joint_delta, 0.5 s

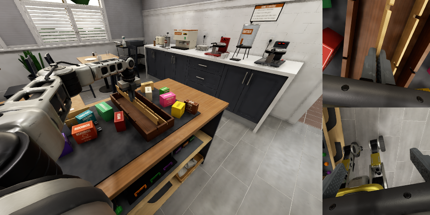R joints 118 55 -88 130 -61 98 -102, 291 -179 266, 0 0 -100, 0 -100 0, 110. L joints 90 63 -92 57 91 -88 71, 488 529 115, 1 1 -100, 97 -24 0, 4. Torso joints 441. Base. Head 35 35. Camera 112 51 471, 66 47 -58, 58 -81 0

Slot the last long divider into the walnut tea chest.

L490498499499497509487497 B500500500
